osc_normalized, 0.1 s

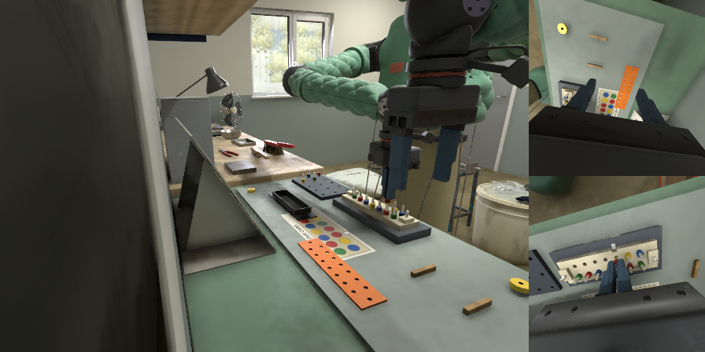R 714 339 945, 0 0 -100, 20 98 0, 5. L 920 514 1072, 0 0 -100, 98 -20 0, 72. Base. Camera 1299 706 1193, -50 -81 -30, -84 54 -3

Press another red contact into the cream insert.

[-0.003, -0.001, 0.000, 0.000, 0.000, 0.000, 1.00, 0.000, 0.000, 0.000, 0.000, 0.000, 0.000, -0.31, 0.000, 0.000, 0.000]
